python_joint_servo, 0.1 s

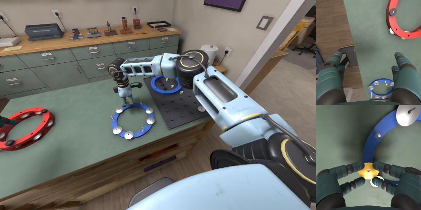R joints 98 12 -111 61 -74 77 59, 571 -67 37, 0 0 -100, -98 21 0, 14, tips 19 -15 108, 19 15 108, -19 15 108, -19 -14 108. L joints 125 70 -107 104 -75 102 22, 437 343 199, 0 0 -100, 98 -21 0, 112, tips 19 66 131, 19 -66 131, -19 -66 131, -19 66 131. Torso joints 679. Base. Head -26 49. Camera 124 -33 496, 59 -29 -76, -44 -90 0
right.servo_j([1.713, 0.202, -1.932, 1.068, -1.286, 1.351, 1.025])
right.gripper.move(0.014)
right.move_thumb(0.019, -0.015, 0.108)
right.move_index(0.019, 0.015, 0.108)
right.move_middle(-0.019, 0.015, 0.108)
right.move_ring(-0.019, -0.014, 0.108)
left.servo_j([2.176, 1.222, -1.870, 1.817, -1.310, 1.784, 0.377])
left.gripper.move(0.112)
left.move_thumb(0.019, 0.066, 0.131)
left.move_index(0.019, -0.066, 0.131)
left.move_middle(-0.019, -0.066, 0.131)
left.move_ring(-0.019, 0.066, 0.131)
torso.move(0.679)
base.move(0.000, 0.000, 0.000)
head.move(-0.460, 0.856)

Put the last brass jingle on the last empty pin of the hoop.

right.servo_j([1.709, 0.205, -1.934, 1.065, -1.288, 1.347, 1.020])
right.gripper.move(0.000)
right.move_thumb(0.019, -0.012, 0.107)
right.move_index(0.019, 0.011, 0.107)
right.move_middle(-0.019, 0.012, 0.106)
right.move_ring(-0.019, -0.011, 0.107)
